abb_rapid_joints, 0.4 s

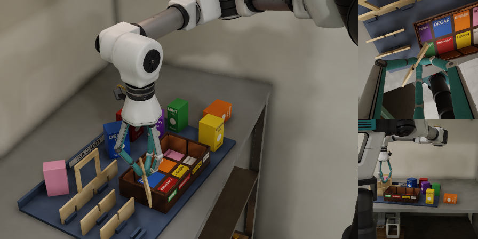R joints 60 59 -69 107 -106 89 37, 448 -244 132, 0 1 -100, -99 -13 0, 0, tips 0 -8 199, 4 4 199, -4 4 199. Torso joints 452. Base. Camera 445 659 869, -7 -83 -55, -100 9 0
MoveAbsJ [59.9,59.3,-68.9,107.1,-106.2,88.9,37.4], vmax, fine, tool0;
g_MoveTo 0.2;
Set_thumb [0.0,-8.1,199.1];
Set_index [4.1,4.2,198.8];
Set_middle [-3.6,4.3,198.9];
Set_torso [452.4];
Set_base [0.0,0.0,0.0];

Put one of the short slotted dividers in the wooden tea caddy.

MoveAbsJ [61.4,68.2,-72.3,106.0,-102.7,84.1,-14.0], vmax, fine, tool0;
g_MoveTo 22.6;
Set_thumb [0.0,11.5,191.5];
Set_index [-17.8,-10.8,186.9];
Set_middle [17.9,-10.3,187.6];
